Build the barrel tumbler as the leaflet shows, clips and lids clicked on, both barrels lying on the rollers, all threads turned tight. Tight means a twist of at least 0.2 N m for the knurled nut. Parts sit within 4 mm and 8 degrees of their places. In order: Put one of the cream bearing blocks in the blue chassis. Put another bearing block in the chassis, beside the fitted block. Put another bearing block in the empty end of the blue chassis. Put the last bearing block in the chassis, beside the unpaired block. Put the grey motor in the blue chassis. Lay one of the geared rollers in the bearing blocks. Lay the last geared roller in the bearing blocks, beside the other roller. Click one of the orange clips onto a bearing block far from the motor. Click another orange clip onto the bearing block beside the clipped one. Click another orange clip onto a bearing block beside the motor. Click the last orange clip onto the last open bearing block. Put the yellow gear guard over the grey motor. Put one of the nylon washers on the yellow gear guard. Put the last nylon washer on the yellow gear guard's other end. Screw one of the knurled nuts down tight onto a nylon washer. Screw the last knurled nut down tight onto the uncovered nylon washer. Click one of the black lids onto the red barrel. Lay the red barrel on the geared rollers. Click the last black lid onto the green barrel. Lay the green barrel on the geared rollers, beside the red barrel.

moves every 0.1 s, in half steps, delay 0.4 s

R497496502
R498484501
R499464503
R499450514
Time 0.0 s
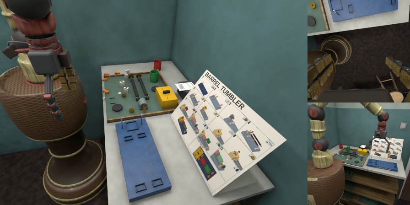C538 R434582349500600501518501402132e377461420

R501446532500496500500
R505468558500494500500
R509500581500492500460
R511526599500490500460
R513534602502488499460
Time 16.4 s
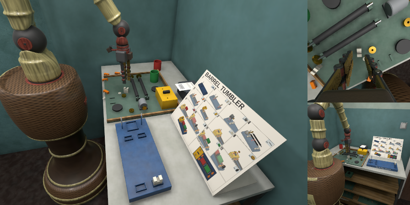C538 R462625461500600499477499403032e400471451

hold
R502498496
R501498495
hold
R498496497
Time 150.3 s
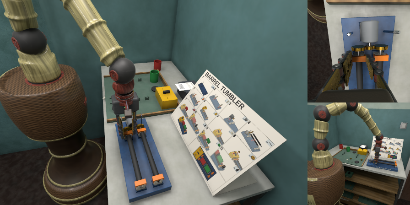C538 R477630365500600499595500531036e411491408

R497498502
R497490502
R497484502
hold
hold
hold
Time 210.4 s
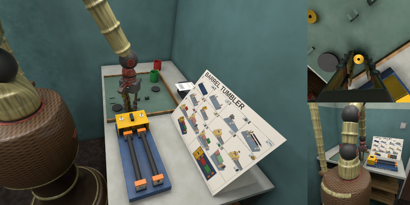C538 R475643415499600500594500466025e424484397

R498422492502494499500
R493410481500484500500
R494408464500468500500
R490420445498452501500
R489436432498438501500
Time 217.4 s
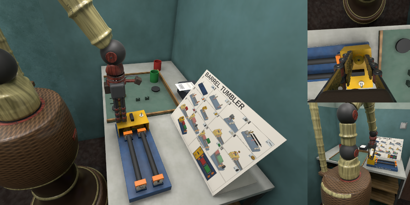C538 R468621380500600500475500597032e404469377

R497498499500406500500
R497498499500396500500
R496498498500394500500
R498496497500392500500
R499496498500392500500
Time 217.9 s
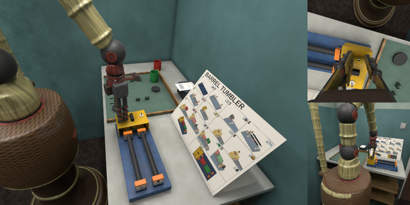C538 R468621380500600500431500572031e404469377

R499496498500394500500
R499498498500394500500
R499498498500394500500
R499498498500394500500
R497496499500394500500
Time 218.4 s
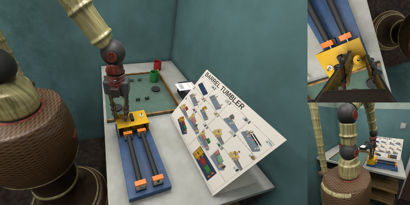C538 R468621380500600500400500493031e404469377

R497496499500394500500
R499496498499394498500
R499498498499394498500
R499498498500394500500
R499498498500394500500
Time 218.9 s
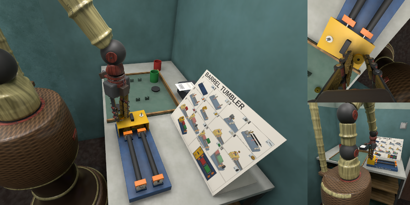C538 R468621380500600500458500409031e404469377

R499496498500394500500
R497496499500394500500
R499496498499394498500
R499498498499394498500
R497498499498394501500
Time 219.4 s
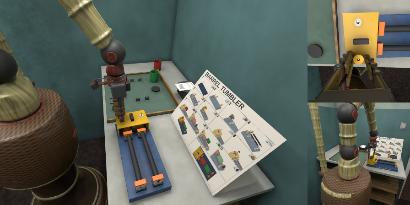C538 R468621380500600501550501414031e404470377

R497498499498394501500
R500496500500394500500
R497496499500394500500
R497496499500394500500
R497498499500394500500
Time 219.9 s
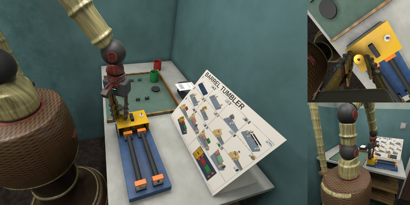C538 R468621380499600500598501483031e404470377

R499498498500394500500
R499498498500396500500
R497496499502412499500
R497496499502434499500
R497496499499464498500
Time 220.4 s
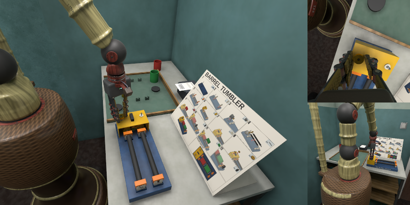C538 R468621380499600500563500578031e404470377

hold
R499498498500498500500
R499498498500500500483
hold
hold
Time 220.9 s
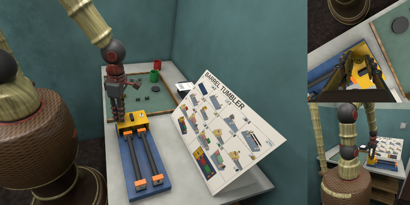C538 R468621380500600500518500598031e403469377

hold
hold
hold
hold
hold
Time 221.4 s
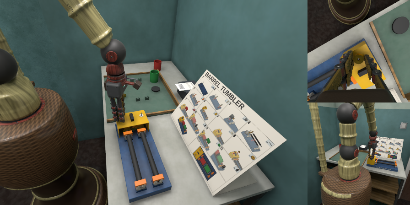C538 R468621380500600500518500598026e403469377

R497498499502504499500
R497498499502524499500
R499498498500548500500
R499498498503576501500
R499498498502596499500
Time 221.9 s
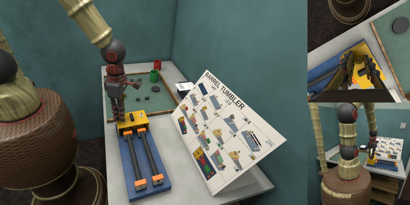C538 R468621380500600500519500598025e403469377

R499498498502604499500
R499498498502606499500
R499498498502606499500
R499498498502606499500
R499498498502606499500
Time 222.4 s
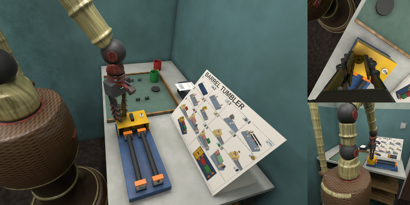C538 R468621380500600500577500563024e404470377

R499498498502606499500
R499498498502606499500
R499498498502608499500
R499498498500608500500
R499498498500606500500
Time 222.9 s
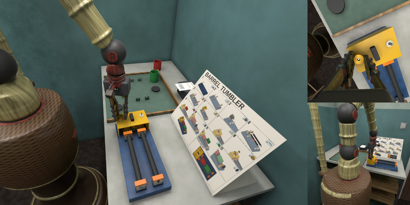C538 R468621380499600500596501472024e404470377

R499498498502606499500
R499498498502606499500
R499498498500606500500
R499498498500606500500
R499498498500606500500
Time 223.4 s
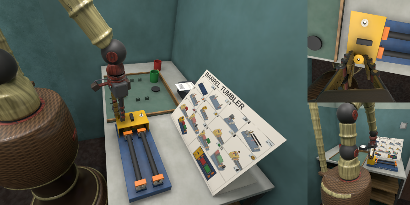C538 R468621380499600500531501405024e404470377

R499498498500606500500
R499498498500606500500
R499498498500606500500
R497498499502606499500
R497498499502608499500
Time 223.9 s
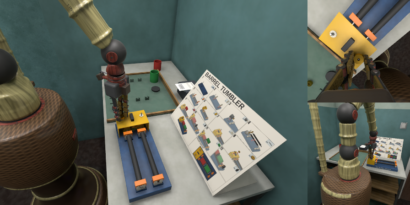C538 R468621380499600500440500420024e404470377

R497498499500608500500
R497498499500606500500
R497498499500606500500
R497498499500606500500
R497498499502606499500
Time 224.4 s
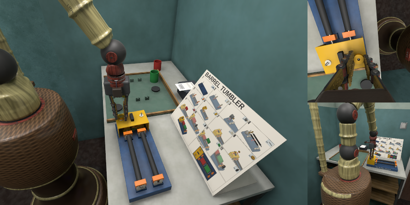C538 R468621380500600500400499504024e404470377

R497498499502604499500
R497498499500588500500
R497498499500566500500
R497498499500536500500
hold
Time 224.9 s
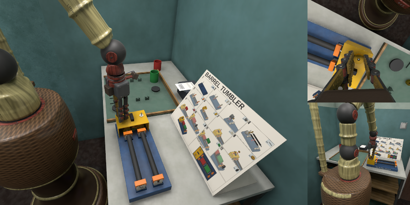C538 R468621380500600500446500584024e404470377

hold
R497498499500500500500
R497498499500500500510
R497498499500500500507
hold
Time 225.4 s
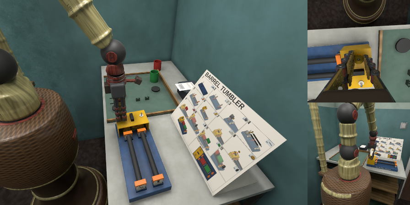C538 R468621380500600500474500597024e404470377

hold
R499496498500496500500
R499496498500476500500
R499498498500452500500
R499498498500424500500
R499496498500404500500
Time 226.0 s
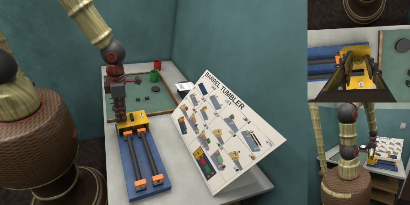C538 R468621380500600500473500596032e404470377

R499496498500396500500
R496496498500394500500
R496498498500394500500
R499498498500394500500
R499498498500394500500
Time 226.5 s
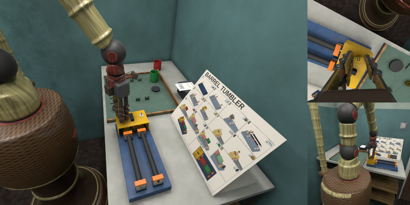C538 R468621380500600500418500557032e404470377

R499496498500394500500
R499496498500394500500
R499496498500394500500
R496498498500394500500
R496498498500394500500
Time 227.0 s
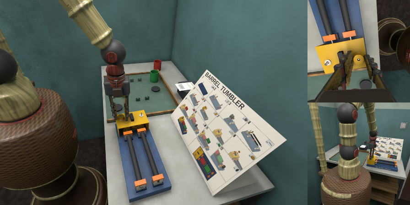C538 R468621380500600500406500465032e404470377

R499496498500394500500
R499496498499394498500
R499498498499394498500
R497498499500394500500
R500496500500394500500
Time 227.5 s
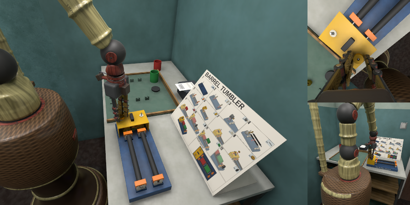C538 R468621380500600500467500406032e404470377

R499496498500394500500
R499498498497394499500
R499498498499394498500
R497496499500394500500
R497496499500394500500
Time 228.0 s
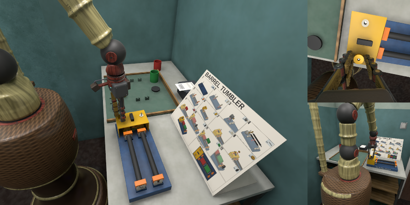C538 R468621380500600501566501425032e404470377

R499496498500394500500
R499498498500394500500
R497498499499394498500
R497498499499394498500
R497496499500394500500
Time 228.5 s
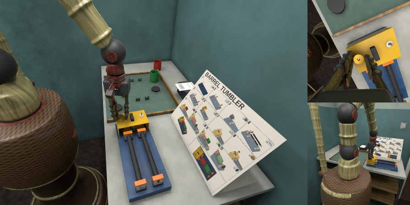C538 R468621380500600501599500512032e404470377

R499496498500398500500
R499498498500414500500
R497498499500434500500
R497496499500462500500
hold
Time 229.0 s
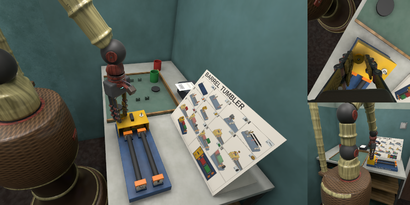C538 R468621380500600501548500588032e404470377

hold
R497498499500502500483
hold
hold
hold
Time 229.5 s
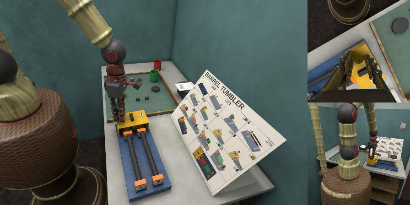C538 R468621380500600500518500598032e403470377

hold
hold
hold
hold
R499496498500504500500
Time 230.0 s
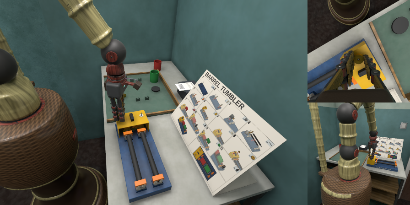C538 R468621380499600500519500598025e403470377

R499496498500522500500
R499496498500548500500
R499498498500576500500
R499498498500596500500
R499498498500604500500
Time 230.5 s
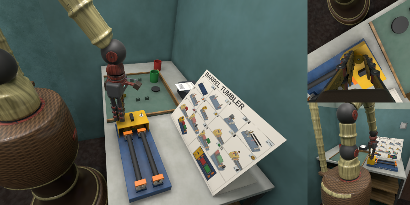C538 R468621380499600500525500597025e404470377

R499498498500606500500
R499498498500606500500
R499498498500606500500
R499498498500606500500
R498498497502606499500
